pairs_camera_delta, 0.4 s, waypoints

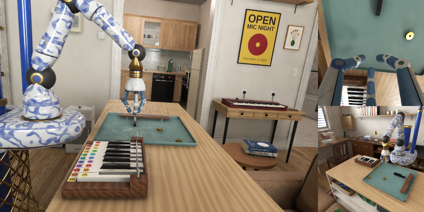R -112 20 937, -7 97 24, 95 14 -26, 29, tips 0 -22 146, 19 11 147, -20 12 147. Base. Camera 1209, 8 -97 -22

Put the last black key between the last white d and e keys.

position x=-5 y=-14 z=+152 rotation rx=+0.0 ry=-20.6 rz=-4.6 grip=+1 thumb thumb_x=+0 thumb_y=+0 thumb_z=+0 index index_x=+0 index_y=+0 index_z=+0 middle middle_x=+0 middle_y=+0 middle_z=+0 | base forward=+0 left=+0 turn_left=+0.0
